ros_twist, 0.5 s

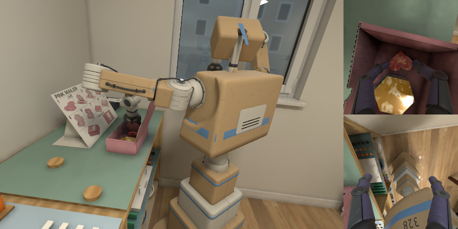R 292 -206 298, -3 3 -100, -76 -65 0, 126, tips 0 -75 146, 0 74 147. L 390 292 42, 30 -15 -94, -46 -89 0, 48, tips 0 33 146, 0 -32 146. Base. Camera -444 662 530, 74 -57 -37, -58 -81 8

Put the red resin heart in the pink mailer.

right_twist: {linear: {x: 0.000, y: 0.000, z: 0.000}, angular: {x: 0.00, y: 0.00, z: 0.00}}
right_gripper: {position: 0.126}
right_thumb: {thumb_x: 0.000, thumb_y: 0.000, thumb_z: 0.000}
right_index: {index_x: 0.000, index_y: 0.000, index_z: 0.000}
left_twist: {linear: {x: 0.001, y: 0.001, z: -0.019}, angular: {x: 0.00, y: 0.00, z: 0.00}}
left_gripper: {position: 0.051}
left_thumb: {thumb_x: 0.000, thumb_y: 0.027, thumb_z: 0.006}
left_index: {index_x: 0.000, index_y: -0.036, index_z: 0.007}
cmd_vel: {linear: {x: 0.000, y: 0.000}, angular: {z: 0.000}}
